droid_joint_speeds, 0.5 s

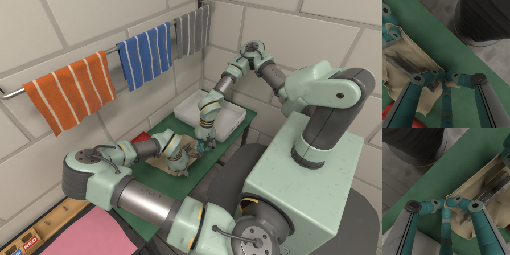R joints 103 35 -122 125 -112 63 -127, 394 -118 866, 0 17 -99, 95 30 5, 2, tips 0 -10 143, 9 3 143, -7 4 143. L joints 103 21 -121 120 -109 57 -118, 394 23 873, 0 -23 -97, -94 33 -8, 1, tips 0 9 143, 7 -3 142, -8 -3 142. Torso joints 347. Base. Camera 49 362 1625, 45 -53 -72, -78 -62 -3

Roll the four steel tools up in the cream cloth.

[0.04, -0.01, 0.03, -0.12, 0.15, 0.03, -0.17, 0.82, 0.000, 0.000, 0.000, 0.000, 0.000, 0.000, 0.000, 0.000, 0.000, 0.04, 0.01, 0.03, -0.10, 0.14, 0.03, -0.18, 0.82, 0.000, 0.000, 0.000, 0.000, 0.000, 0.000, 0.000, 0.000, 0.000, 0.000, 0.000, 0.000, 0.000]
